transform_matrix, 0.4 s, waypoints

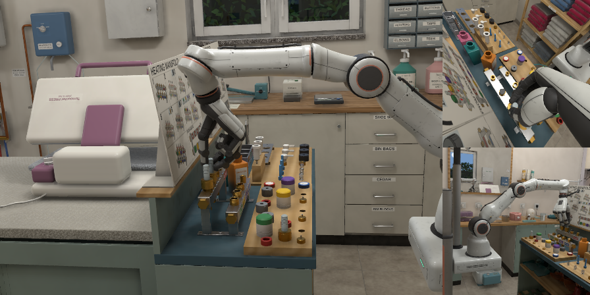R 733 -24 1039, 40 -4 -92, -82 -47 -33, 9, tips 21 52 176, 33 79 176, 9 86 178, -15 61 80, -31 60 72. Base. Camera 450 1349 1435, 17 -95 -25, -98 -17 -5
matrix: 0.419 -0.816 0.398 0.733 -0.880 -0.473 -0.043 -0.024 0.224 -0.332 -0.916 1.039; gripper: 0.009; thumb: 0.021 0.052 0.176; index: 0.033 0.079 0.176; middle: 0.009 0.086 0.178; ring: -0.015 0.061 0.080; little: -0.031 0.060 0.072
base: 0.000 0.000 0.000

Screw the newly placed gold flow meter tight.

matrix: 0.358 -0.846 0.396 0.734 -0.910 -0.410 -0.053 -0.024 0.207 -0.341 -0.917 1.038; gripper: 0.000; thumb: 0.024 0.070 0.170; index: 0.032 0.075 0.175; middle: 0.008 0.075 0.173; ring: -0.015 0.061 0.079; little: -0.030 0.059 0.072
base: 0.000 0.000 0.001
